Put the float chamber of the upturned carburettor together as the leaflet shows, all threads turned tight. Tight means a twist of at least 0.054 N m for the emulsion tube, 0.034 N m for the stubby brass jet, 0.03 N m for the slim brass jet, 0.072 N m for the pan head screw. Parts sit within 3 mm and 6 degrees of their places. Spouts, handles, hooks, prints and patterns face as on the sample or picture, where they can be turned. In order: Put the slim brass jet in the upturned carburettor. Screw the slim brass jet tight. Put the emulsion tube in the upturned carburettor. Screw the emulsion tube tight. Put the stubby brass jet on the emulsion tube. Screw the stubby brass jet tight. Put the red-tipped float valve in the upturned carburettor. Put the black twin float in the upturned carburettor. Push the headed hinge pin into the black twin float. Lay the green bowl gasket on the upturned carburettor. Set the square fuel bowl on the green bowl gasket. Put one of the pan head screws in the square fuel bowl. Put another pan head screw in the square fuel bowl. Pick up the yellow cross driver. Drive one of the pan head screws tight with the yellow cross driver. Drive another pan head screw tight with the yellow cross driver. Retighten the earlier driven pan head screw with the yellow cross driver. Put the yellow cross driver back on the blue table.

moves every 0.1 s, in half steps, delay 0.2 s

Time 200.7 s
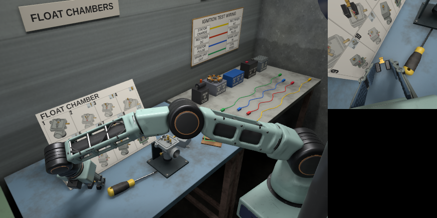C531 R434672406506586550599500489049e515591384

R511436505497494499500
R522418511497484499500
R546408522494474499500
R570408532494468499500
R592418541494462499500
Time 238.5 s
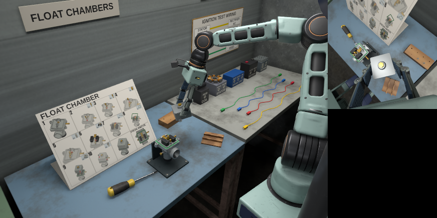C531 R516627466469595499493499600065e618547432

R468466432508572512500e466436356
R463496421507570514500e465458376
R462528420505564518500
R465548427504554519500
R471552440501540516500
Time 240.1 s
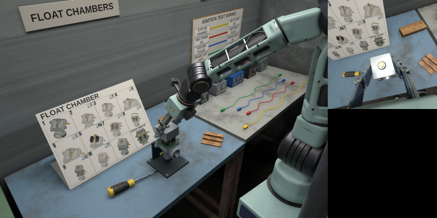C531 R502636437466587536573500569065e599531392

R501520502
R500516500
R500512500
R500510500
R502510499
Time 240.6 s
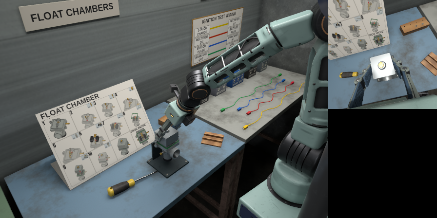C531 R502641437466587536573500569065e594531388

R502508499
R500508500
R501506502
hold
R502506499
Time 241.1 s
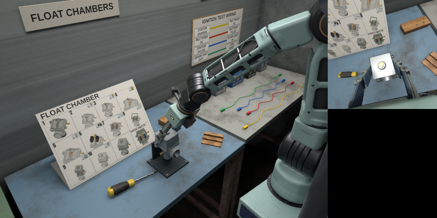C531 R502643437465587536573500569065e593531387

R501504497
R502504496
hold
R502504499
R499504503
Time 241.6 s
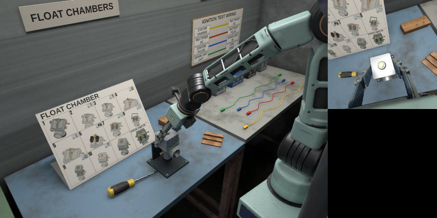C531 R502643437465586536573500569065e594531388

R499502503
hold
hold
R500502500502500499511
hold
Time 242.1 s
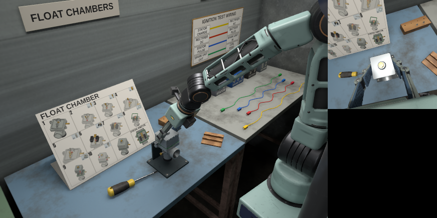C531 R502643437465587536573500569065e593531388

hold
hold
hold
hold
R500480500
R498458501500500500460
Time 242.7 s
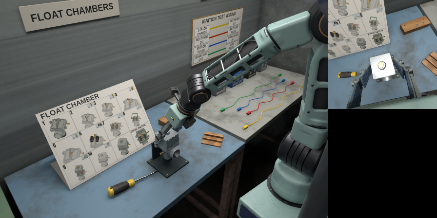C531 R502643437466586537573500569076e593531387

R498448504497500499460
R494452509497502499460
R483466536493508497460
R474482561489512498472
R472492580486516497500e390508425
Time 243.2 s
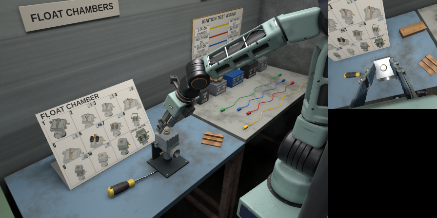C531 R501632440467588535574501567036e598531392

R489498593484520499500e375520442
R501510604481524496500e365532474
R510518610478528496500e358548505
R521524619475534495500e363562544
R527530624475538493500e383570581
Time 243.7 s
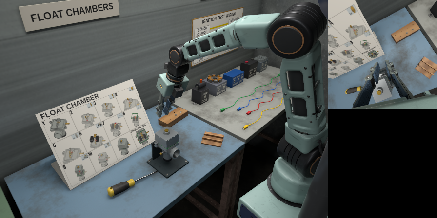C531 R499633466477594525587508549022e563538381

R533534623476540490500e407574608
R536540619478540489500
R534548617479538488500
R529558609483532490500e451606623
R524562598489526491500e468608609
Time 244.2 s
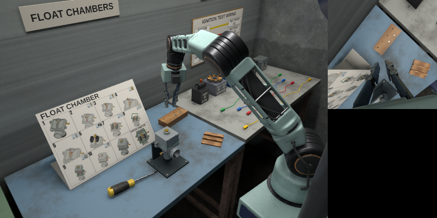C531 R507643499494600507599505513022e538561411

R515564575493518493500e480596584
R507562549498512497500
R501552523500506500500
R500538507
R499520503
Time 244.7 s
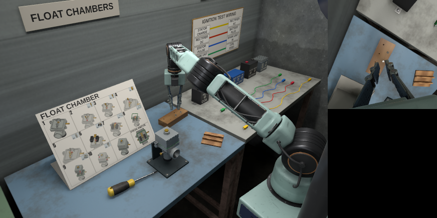C531 R511660516500600499600500497022e533583432

hold
hold
hold
hold
R504510499
R507522500
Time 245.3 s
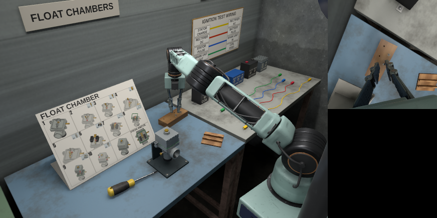C531 R511662516500600500600500497022e533584432

R504522499
R500516500
hold
R500502500
R500500500500500500478
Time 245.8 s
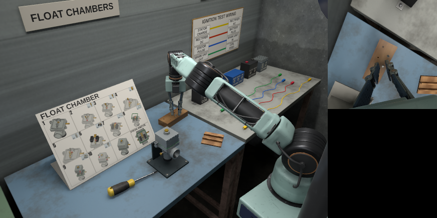C531 R512667516500600500600500497022e532585432

hold
hold
hold
hold
hold
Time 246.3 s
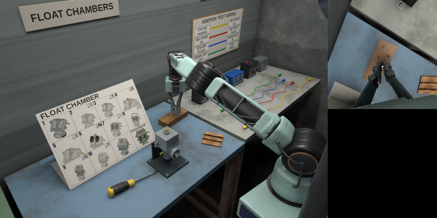C531 R512667516500600500600500497008e532585432

hold
hold
R500480500
R501458494500504500500
R501438473500512500500
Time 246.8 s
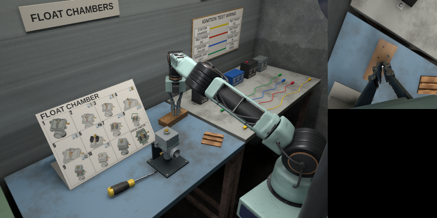C531 R512666516500600500600500497007e532584431

R501428448500518500500
R503422423499526498500
R505430405499534498500
R504440393499538498500
R504448386499540498500
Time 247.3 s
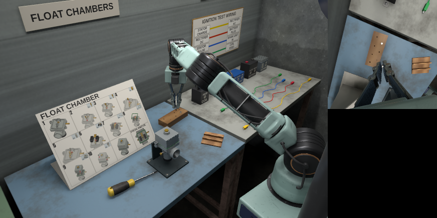C531 R512647501499600501597501477007e531570414

R504458383498542497500e513452392
R505464380496542498500e520460392
R504468378497540499500
R504474378499536498500
R503482381498530497500
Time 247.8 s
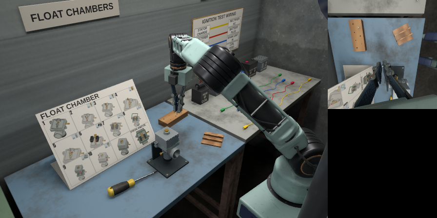C531 R513635469499600501582501442007e535558383

R502494390496526498500
R500514415497516499500
R500530444499508498500
R499536474
R500532493
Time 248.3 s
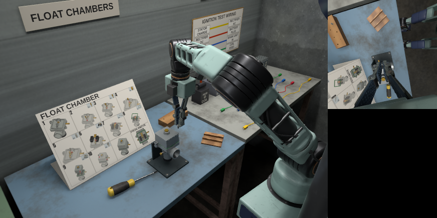C531 R514636443500600500569501428007e541556360

R501520502
hold
hold
hold
R497502499
R493504500
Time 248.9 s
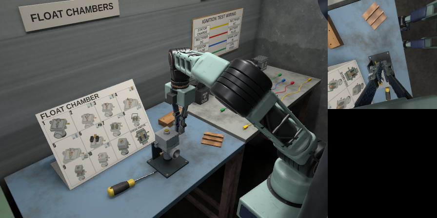C531 R514640442500600500569500427007e540557360

R494506502
R498508501
R500508500
R499508498
R500510500
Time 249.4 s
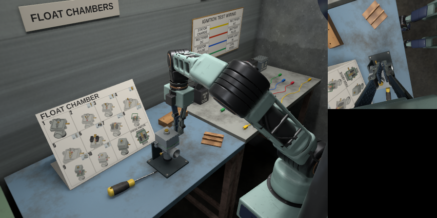C531 R513642442500600500569500427007e539558360

R500510500
R500508500
R500508500
R500510500
R500510500
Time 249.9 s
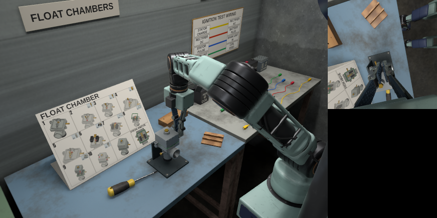C531 R513645442500600500569500427007e539558360

R497508499
R500500500500500500500
R497500499
hold
hold
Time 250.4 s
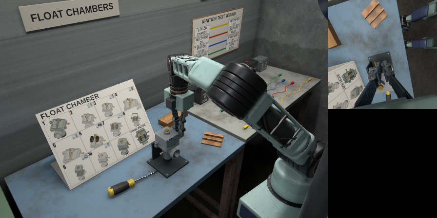C531 R513645442501600500569500427007e538559360

hold
hold
R497500499500500500510
R497500499501500502509
hold
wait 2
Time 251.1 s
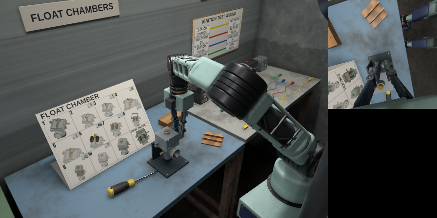C531 R513645442500600501569500427017e539559360

hold
R500480500
R501460502500498500505
R501450509500496500500
R500454522497492499500
R504468558499476498500
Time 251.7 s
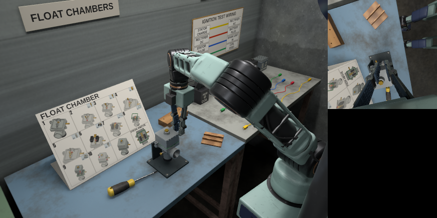C531 R513638443500600501570501428022e541557360

R505486596500460500500
R506500618500446500500
R507508624500436500500
R505516623501428502500
R503522624501422502500
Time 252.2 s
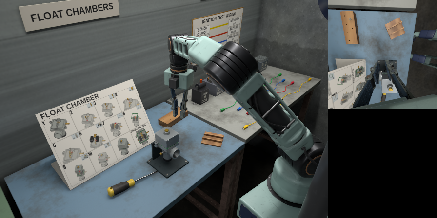C531 R514635468501600499592499462022e538555384

R505528623501420502500
R506534622501420502500
R504540619501424502500
R503544614501428502500e497568604
R503552603502438503500e492578591
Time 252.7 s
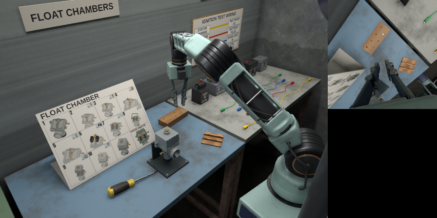C531 R516642501501600499594500533022e537565417

R504560590504450502500e497576580
R502564567503466501500
R501562543501480502500e499552537
R498550521501490502500e490540514
R497538507e487524499
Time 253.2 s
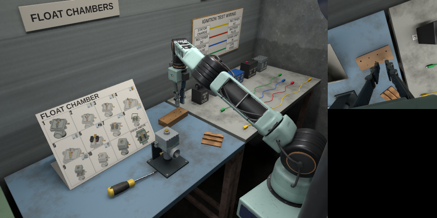C531 R517658522500600499573500568022e538584437

R499520498
hold
hold
hold
R501510502
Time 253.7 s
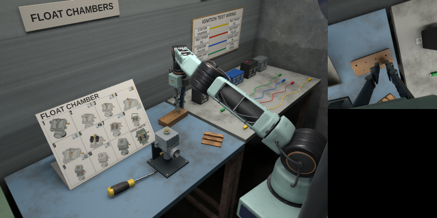C531 R517663523500600500572500569022e536587438

R501520502
R501522502
R500516500
R500508500
hold
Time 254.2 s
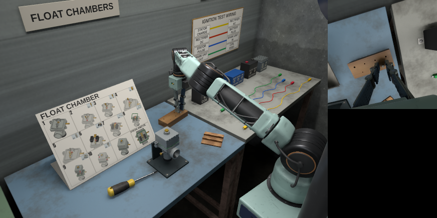C531 R517667523500600500573500569022e535589438

hold
R500500500500500500479
hold
hold
hold
hold
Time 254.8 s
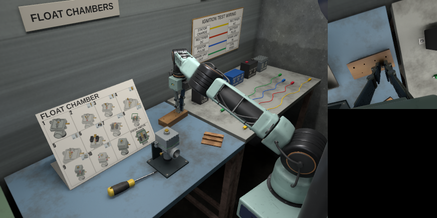C531 R517667523500600500572500569008e535589438

hold
hold
hold
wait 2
R500482500500498500500
R499462496500496500500
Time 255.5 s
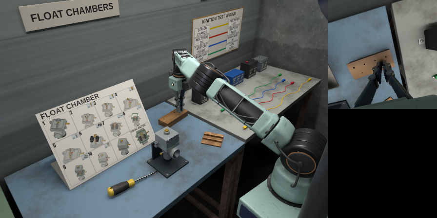C531 R517667523500600500572500569007e535589438

R492440478500488500500
R481430458500478500500
R466428433500468500500
R452436416499460498500
R442444412499454498500
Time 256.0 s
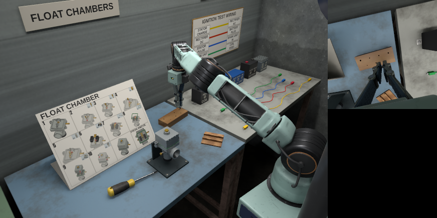C531 R514653517499600500563500577007e534579429

R433452410499450498500
R428462413499448498500
R423466412499446498500
R422470411500442500500
R423472410498442501500
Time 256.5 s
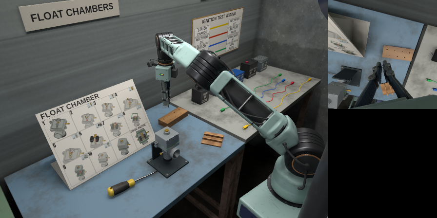C531 R497640493500600500522499598007e531569410

R428476409498444501500e502482457
R434480404498444501500e504480453
R449482394500446500500e508474441
R466486387500450500500
R499492386497454499500
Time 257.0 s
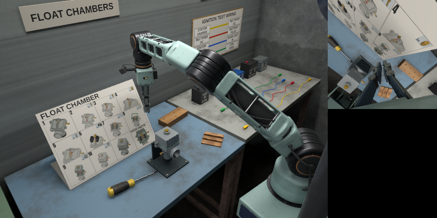C531 R477633467500600500468500595007e531563395

R531498389497458499500
R552504403500466500500
R563512423500474500500
R556524447499484498500e556460471
R539532468
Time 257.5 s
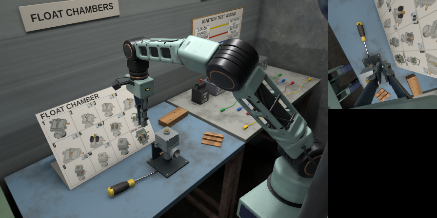C531 R482632438499600501435499576007e546549375

R517534486
R505530497
R500518500
R500506500
hold
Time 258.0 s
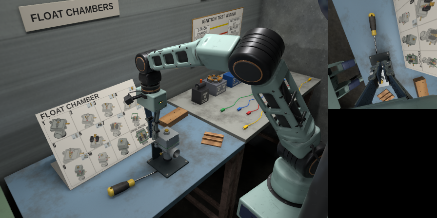C531 R489640432500600500431500572007e550546373

hold
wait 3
R501502502
R502506503
R501510502
R500512500
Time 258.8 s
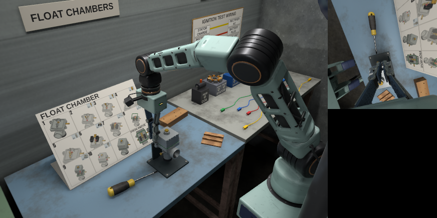C531 R489641433500600500431500573007e550546373

R500512500
R502510499
R502510499
R500512500
R499512503
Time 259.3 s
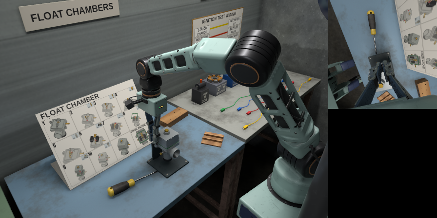C531 R489644432500600500431500573007e549547373

R498508501
R500500500
hold
hold
hold
